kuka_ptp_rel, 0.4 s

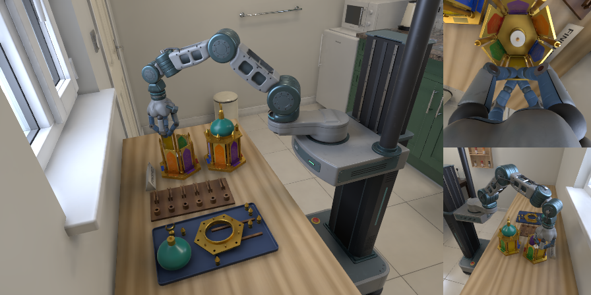R joints 19 10 42 73 0 64 -14, 635 -285 152, 0 0 -100, 97 -25 0, 6, tips 0 -13 156, 13 0 155, 0 12 155, -11 0 155. Torso joints 583. Base. Camera 665 800 730, -20 -82 -54, -96 28 -7

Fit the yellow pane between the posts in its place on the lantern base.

PTP_REL {A1 -0.10, A2 0.11, A3 0.62, A4 0.89, A5 0.00, A6 -1.51, A7 -0.01}
GRIP(0.0)
